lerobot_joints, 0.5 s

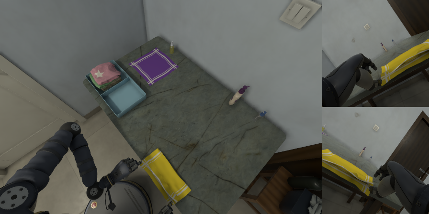R joints 50 45 -115 136 -48 -99 105, 402 -124 47, 70 5 -72, 72 0 70, 18, tips 15 23 124, 15 70 126, 6 43 74, -10 40 66, -21 39 60. L joints 49 44 -113 135 -48 -97 103, 402 115 45, 69 -7 -72, -72 2 -69, 18, tips 15 -24 125, 16 -70 126, 6 -43 74, -10 -40 66, -22 -39 59. Torso joints 602. Base. Camera 469 -21 876, 27 35 -90, 76 -65 -2
{"right_j1.pos": 50.0, "right_j2.pos": 44.8, "right_j3.pos": -114.6, "right_j4.pos": 135.7, "right_j5.pos": -48.0, "right_j6.pos": -99.5, "right_j7.pos": 104.7, "right_grip.pos": 19, "right_thumb_x.pos": 14.7, "right_thumb_y.pos": 23.3, "right_thumb_z.pos": 124.3, "right_index_x.pos": 14.8, "right_index_y.pos": 70.0, "right_index_z.pos": 125.5, "right_middle_x.pos": 6.3, "right_middle_y.pos": 43.4, "right_middle_z.pos": 74.1, "right_ring_x.pos": -9.7, "right_ring_y.pos": 40.1, "right_ring_z.pos": 65.8, "right_little_x.pos": -21.2, "right_little_y.pos": 39.0, "right_little_z.pos": 59.6, "left_j1.pos": 48.5, "left_j2.pos": 44.5, "left_j3.pos": -112.9, "left_j4.pos": 135.4, "left_j5.pos": -48.3, "left_j6.pos": -97.3, "left_j7.pos": 103.5, "left_grip.pos": 19, "left_thumb_x.pos": 15.2, "left_thumb_y.pos": -23.5, "left_thumb_z.pos": 124.7, "left_index_x.pos": 15.5, "left_index_y.pos": -69.8, "left_index_z.pos": 125.6, "left_middle_x.pos": 6.4, "left_middle_y.pos": -43.1, "left_middle_z.pos": 73.6, "left_ring_x.pos": -9.9, "left_ring_y.pos": -40.2, "left_ring_z.pos": 65.9, "left_little_x.pos": -21.6, "left_little_y.pos": -39.3, "left_little_z.pos": 59.0, "t1.pos": 602.5, "forward.pos": 0.0, "left.pos": 0.0, "turn_left.pos": 0.0}

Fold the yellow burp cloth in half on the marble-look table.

{"right_j1.pos": 36.1, "right_j2.pos": 42.0, "right_j3.pos": -110.9, "right_j4.pos": 124.8, "right_j5.pos": -69.5, "right_j6.pos": -101.6, "right_j7.pos": 103.5, "right_grip.pos": 20, "right_thumb_x.pos": 14.7, "right_thumb_y.pos": 23.3, "right_thumb_z.pos": 124.3, "right_index_x.pos": 14.6, "right_index_y.pos": 70.2, "right_index_z.pos": 125.5, "right_middle_x.pos": 6.2, "right_middle_y.pos": 43.4, "right_middle_z.pos": 73.7, "right_ring_x.pos": -9.8, "right_ring_y.pos": 40.2, "right_ring_z.pos": 65.6, "right_little_x.pos": -20.6, "right_little_y.pos": 39.0, "right_little_z.pos": 59.2, "left_j1.pos": 34.9, "left_j2.pos": 40.7, "left_j3.pos": -109.6, "left_j4.pos": 124.3, "left_j5.pos": -69.6, "left_j6.pos": -100.9, "left_j7.pos": 102.9, "left_grip.pos": 18, "left_thumb_x.pos": 15.2, "left_thumb_y.pos": -24.2, "left_thumb_z.pos": 124.2, "left_index_x.pos": 15.4, "left_index_y.pos": -69.8, "left_index_z.pos": 125.6, "left_middle_x.pos": 6.4, "left_middle_y.pos": -43.1, "left_middle_z.pos": 73.8, "left_ring_x.pos": -10.0, "left_ring_y.pos": -40.3, "left_ring_z.pos": 65.1, "left_little_x.pos": -21.8, "left_little_y.pos": -39.7, "left_little_z.pos": 58.4, "t1.pos": 602.0, "forward.pos": 0.1, "left.pos": 0.0, "turn_left.pos": 0.0}
